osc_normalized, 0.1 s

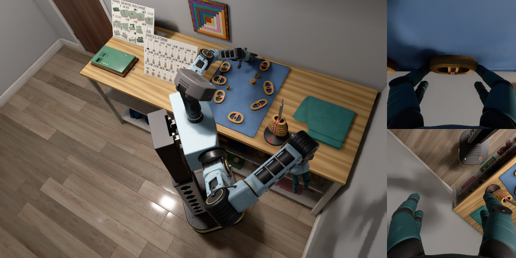R 333 -341 492, 0 0 -100, 0 100 0, 112, tips 19 -66 131, 19 66 131, -19 66 131, -19 -66 131. L 537 688 33, 50 48 -72, -69 72 -1, 77, tips 18 49 131, 19 -44 131, -19 -55 132, -19 54 131. Base. Camera 40 -663 1504, -1 53 -85, 96 -25 -16

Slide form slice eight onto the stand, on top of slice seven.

[0.000, 0.000, 0.000, 0.000, 0.000, 0.000, -1.00, 0.000, 0.000, 0.000, 0.000, 0.000, 0.000, 0.000, 0.000, 0.000, 0.000, 0.000, 0.000, 0.000, 0.000, 0.000, 0.000, 0.000, 0.000, -0.11, 0.000, 0.000, 0.000, 0.000, 0.000, 0.000, 0.000, 0.000, 0.000, 0.000, 0.000, 0.000, 0.000, 0.000, 0.000]
